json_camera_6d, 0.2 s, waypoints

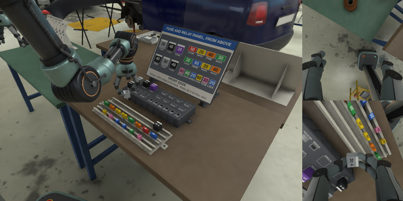R -112 -40 879, -6 82 58, -96 12 -26, 21, tips 0 -19 145, 12 19 146, -12 19 146. L -732 -303 1010, -1 81 59, 96 18 -23, 126, tips 0 75 145, 12 -74 147, -12 -74 147. Base. Camera 1442, 1 -81 -59
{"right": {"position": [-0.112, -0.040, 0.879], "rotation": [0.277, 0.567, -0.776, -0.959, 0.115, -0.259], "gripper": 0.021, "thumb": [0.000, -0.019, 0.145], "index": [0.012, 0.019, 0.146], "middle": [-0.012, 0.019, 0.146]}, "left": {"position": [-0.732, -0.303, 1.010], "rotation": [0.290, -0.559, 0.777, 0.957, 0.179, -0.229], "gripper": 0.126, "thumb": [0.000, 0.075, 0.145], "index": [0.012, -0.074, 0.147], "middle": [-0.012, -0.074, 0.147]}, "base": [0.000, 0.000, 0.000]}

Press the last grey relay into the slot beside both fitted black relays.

{"right": {"position": [-0.106, -0.049, 0.885], "rotation": [-0.103, 0.583, -0.806, -0.993, -0.109, 0.048], "gripper": 0.006, "thumb": [0.000, 0.012, 0.128], "index": [0.012, -0.008, 0.134], "middle": [-0.012, -0.005, 0.136]}, "left": {"position": [-0.733, -0.303, 1.010], "rotation": [0.290, -0.560, 0.776, 0.957, 0.179, -0.229], "gripper": 0.126, "thumb": [0.000, 0.075, 0.145], "index": [0.012, -0.074, 0.147], "middle": [-0.012, -0.074, 0.147]}, "base": [0.000, 0.000, 0.000]}
